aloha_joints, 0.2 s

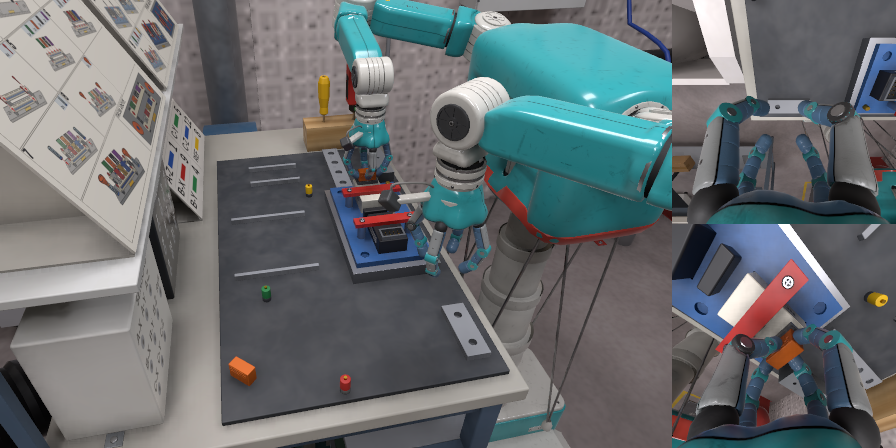R joints 94 44 -83 116 -84 79 1, 369 -97 101, 0 -1 -100, -2 -100 1, 11, tips 0 -11 121, 22 0 123, 0 13 122, -22 0 122. L joints 98 85 -82 122 -70 87 11, 370 310 200, 0 0 -100, 71 -71 0, 45, tips 0 29 123, 29 0 123, 0 -29 123, -29 0 123. Torso joints 458. Base. Camera 625 780 636, -17 -79 -60, -98 21 1
[1.713, 1.491, -1.424, 2.137, -1.219, 1.512, 0.198, 0.35, 0.000, 0.029, 0.123, 0.029, 0.000, 0.123, 0.000, -0.029, 0.123, -0.029, 0.000, 0.123, 1.647, 0.767, -1.456, 2.017, -1.465, 1.385, 0.009, 0.09, 0.000, -0.011, 0.121, 0.022, 0.000, 0.123, 0.000, 0.013, 0.122, -0.022, 0.000, 0.122, 0.458, 0.000, 0.000, 0.000]

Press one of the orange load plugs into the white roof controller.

[1.713, 1.491, -1.424, 2.137, -1.219, 1.513, 0.198, 0.35, 0.000, 0.030, 0.123, 0.029, 0.000, 0.123, 0.000, -0.029, 0.124, -0.029, 0.000, 0.123, 1.644, 0.767, -1.458, 2.015, -1.467, 1.384, 0.007, 0.00, 0.000, 0.017, 0.097, -0.022, 0.001, 0.083, 0.000, -0.027, 0.082, 0.022, 0.001, 0.084, 0.457, 0.000, 0.000, 0.000]
